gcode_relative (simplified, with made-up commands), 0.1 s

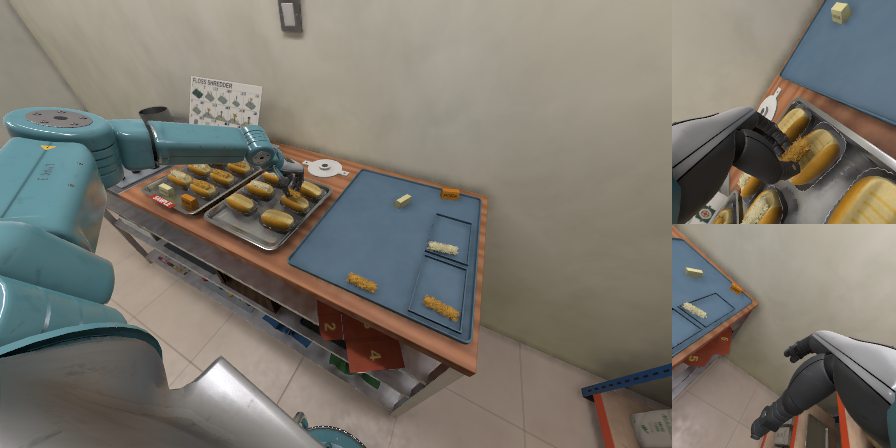R 483 -299 271, 0 0 -100, 100 0 0, 96, tips 15 -12 123, 21 106 124, 4 106 125. L 587 471 70, 0 19 -98, -100 5 0, 17, tips 15 -30 125, 21 -62 125, 4 -64 125. Base. Head 32 44. Camera 161 43 491, 61 38 -69, 52 -85 0

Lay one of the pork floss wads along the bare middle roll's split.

T2 G91 G1 X-0.1 Y-0.3 Z-0.6 A0.0 B0.0 C0.0 S16.1
T2 M100 (thumb) 0.0 2.0 0.5
T2 M100 (index) 0.0 -1.5 0.5
T2 M100 (middle) 0.0 -1.0 0.3
